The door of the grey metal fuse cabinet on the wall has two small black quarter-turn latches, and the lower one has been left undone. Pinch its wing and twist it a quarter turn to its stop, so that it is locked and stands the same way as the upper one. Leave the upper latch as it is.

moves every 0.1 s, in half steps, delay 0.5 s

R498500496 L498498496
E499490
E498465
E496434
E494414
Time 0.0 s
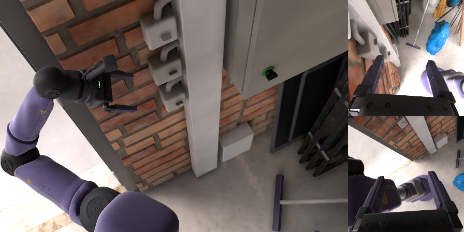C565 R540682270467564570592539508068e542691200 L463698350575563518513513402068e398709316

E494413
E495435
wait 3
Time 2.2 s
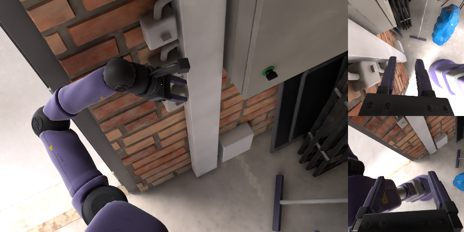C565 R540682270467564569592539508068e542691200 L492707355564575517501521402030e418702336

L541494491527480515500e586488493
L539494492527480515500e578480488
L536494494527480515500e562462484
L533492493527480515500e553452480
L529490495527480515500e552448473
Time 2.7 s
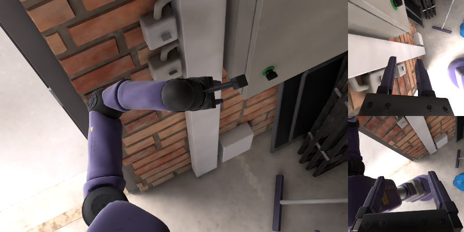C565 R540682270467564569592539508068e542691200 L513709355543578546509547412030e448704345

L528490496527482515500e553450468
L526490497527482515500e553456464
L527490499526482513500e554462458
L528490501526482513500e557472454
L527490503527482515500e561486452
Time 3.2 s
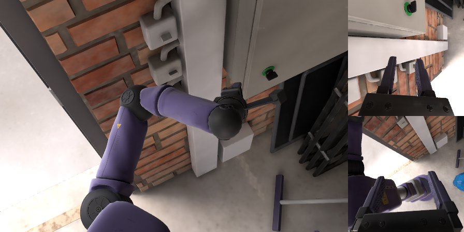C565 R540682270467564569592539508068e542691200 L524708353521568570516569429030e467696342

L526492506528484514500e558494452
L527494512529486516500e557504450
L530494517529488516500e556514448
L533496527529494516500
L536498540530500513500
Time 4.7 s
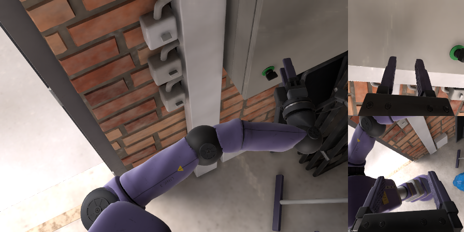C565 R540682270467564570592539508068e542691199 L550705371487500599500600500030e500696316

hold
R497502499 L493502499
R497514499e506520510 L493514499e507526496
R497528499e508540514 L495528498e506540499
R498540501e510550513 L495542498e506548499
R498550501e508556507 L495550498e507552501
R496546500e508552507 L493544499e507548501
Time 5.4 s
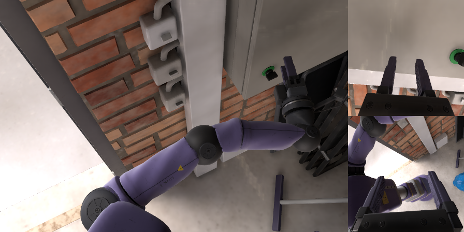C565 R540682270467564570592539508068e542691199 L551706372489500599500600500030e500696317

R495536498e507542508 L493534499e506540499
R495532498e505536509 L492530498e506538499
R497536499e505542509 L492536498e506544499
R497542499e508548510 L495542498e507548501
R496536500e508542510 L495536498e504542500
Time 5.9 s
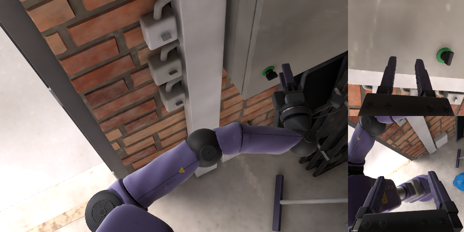C565 R540691270467564570592539508068e544701201 L551716372489500599500600500030e500705318

R496532500e506540510 L493534499e505540502
R496536500e506544510 L493536499e505544502
R497538499e507546512 L495534498e505546502
R496528497e508538514 L494524497e505538502
R495512498e504522511 L492512498e505524502
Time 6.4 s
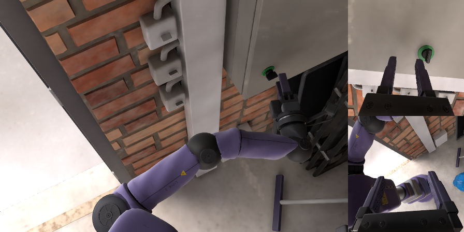C565 R540702270467564570592539508068e545713201 L551726372489500599500600500030e500714320

Re503508510
hold
hold
hold
L492504514
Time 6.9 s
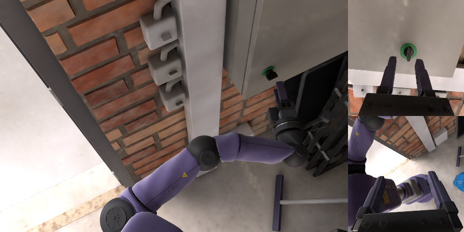C565 R540711270467564569592539508068e547725203 L551736371489500599499600500030e500723322

L486506528
L486504533
L487502530
L489500522
L493500516
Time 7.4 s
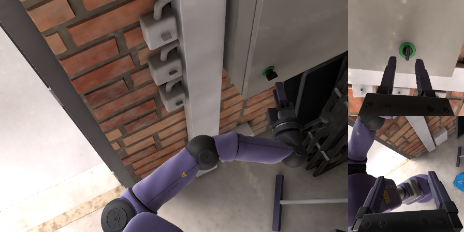C565 R540711270467564570592539508068e547725204 L550736372489500599500600500030e500724322

hold
hold
hold
L495498498500498500470
hold
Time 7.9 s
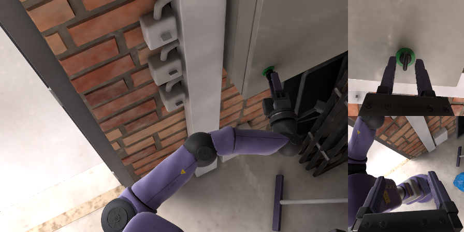C565 R540711270467564569592539508068e547725204 L549737380489500599500600500030e498725325

hold
hold
hold
hold
L494500497501502497500
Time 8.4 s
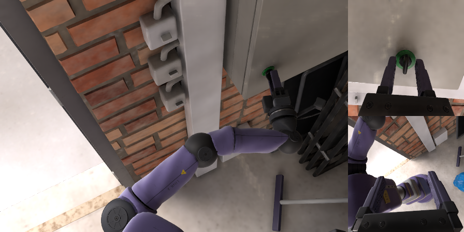C565 R540712270467564569592539508068e547725204 L549737381488500599500600500026e499726325

L494500497501502486500
L494500497503500469500
L494500497503500448500
L494500497505502431500
L494500497506502416500
L495502498505500410500
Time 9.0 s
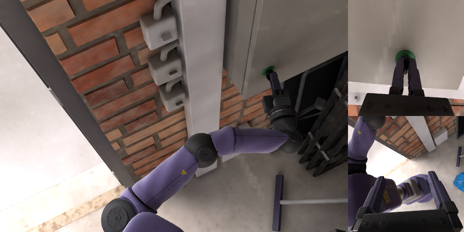C565 R540712270467564569592539508068e547725204 L549737381488500599501600500007e499726325

L495502498506500408500
Re501502506 L495502498506502408500e504506495
L495504498505502415500
L496504497504502425500e508504493
L496504497503502439500
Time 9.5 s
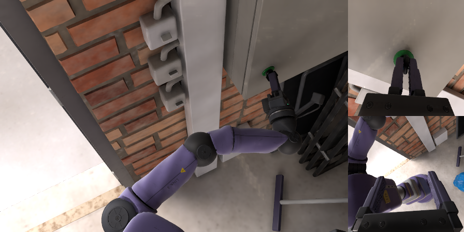C565 R540712270467564569592539508068e547725204 L549737381489498599542590507009e498727326

L496504497500504454500
L496504497500504468500
L496504497501504477500
hold
L498504497496502493500
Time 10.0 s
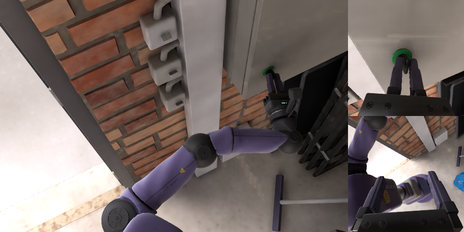C565 R540712270467564569592539508068e547725204 L548736381488498599595530512011e498728325

hold
L499504498499504494500
hold
hold
L495500498500500500500
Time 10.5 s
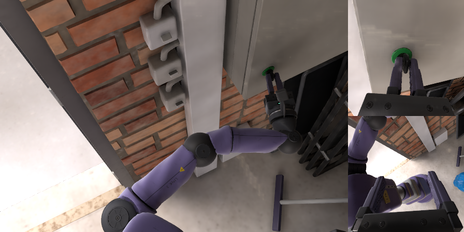C565 R540712270467564569592539508068e547725204 L548737381488499599599499512011e498728326

hold
hold
hold
L494498497500500500500
hold
hold
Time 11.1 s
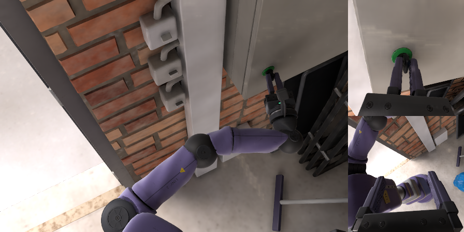C565 R540712270467564570592539508068e547725204 L548737381487499599599499513011e499729325

hold
L494498497501502497513
hold
hold
hold
L495498498500502500540
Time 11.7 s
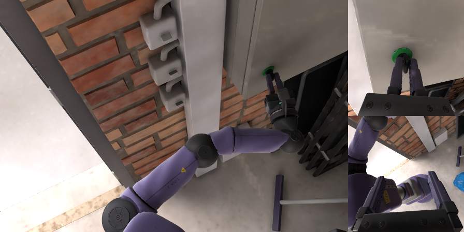C565 R540712270467564569592539508068e547725204 L548737381485499599599500515011e499729325

L500502488500504496540
Re501502506 L505504468501506493530e505494493
L504502445500504496500e510488485
L505500426e516488475
L504498417e519488469
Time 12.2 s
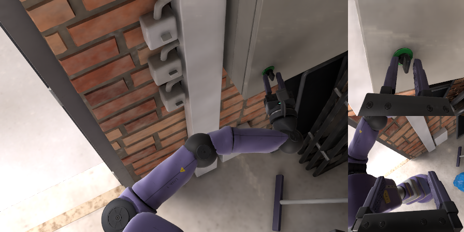C565 R539711270467564570592539508068e547725204 L548736381486499599599499514031e498728326

L506498416e522490462
L504500429
L503500448
L500498470e513496474
L496500489e509498483
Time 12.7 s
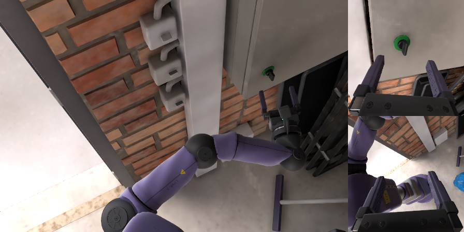C565 R540712270467564569592539508068e547725204 L550737368489500599599496511068e499725324

hold
hold
hold
hold
hold
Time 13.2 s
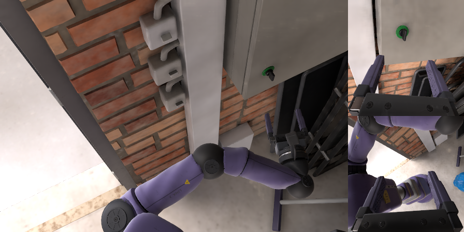C565 R540712270467564569592539508068e547725204 L552737353489500599599496511068e503722317

L491496500
hold
L493498499
hold
hold
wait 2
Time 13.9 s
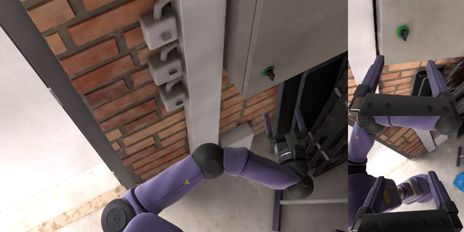C565 R540712270467564570592539508068e547725204 L551737353489500599599496511068e503722317

hold
hold
hold
hold
hold
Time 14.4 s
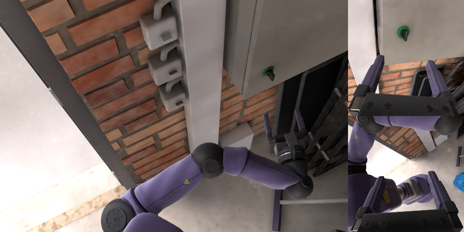C565 R540712270467564570592539508068e547725204 L551737353489500599599496511068e503721317

hold
hold
hold
hold
hold
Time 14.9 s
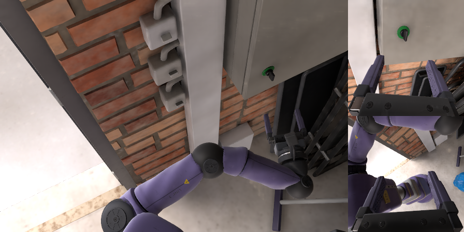C565 R540712270467564570592539508068e547725204 L551737353489500599599496511068e503721317

done
